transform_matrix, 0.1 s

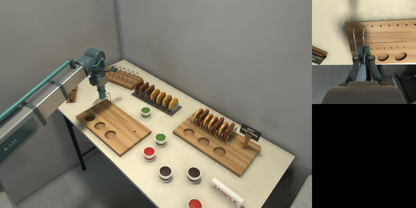R 697 189 887, 0 0 -100, 3 -100 0, 3. Base. Camera 224 -673 1636, 54 54 -65, 70 -71 0
matrix: 1.000 0.025 -0.001 0.697 0.025 -1.000 -0.001 0.189 -0.001 0.001 -1.000 0.887; gripper: 0.003
base: 0.000 0.000 0.000

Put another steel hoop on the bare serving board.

matrix: 1.000 0.025 -0.001 0.696 0.025 -1.000 -0.002 0.187 -0.001 0.002 -1.000 0.876; gripper: 0.000
